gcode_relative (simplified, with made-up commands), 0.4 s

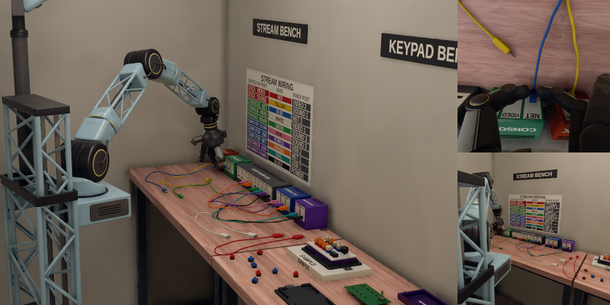R 852 354 45, 18 -2 -98, 22 97 2, 11, tips 0 -19 158, 30 121 160, 0 15 160, -30 124 157. Base. Camera -896 -2159 818, 57 79 -23, 81 -58 1

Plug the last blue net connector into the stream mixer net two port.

G91 G1 X-7.3 Y0.9 Z20.4 A0.6 B1.6 C0.3 S15.9
M100 (thumb) 0.0 0.0 -1.3
M100 (index) 0.0 -0.3 -0.4
M100 (middle) 0.0 4.1 0.1
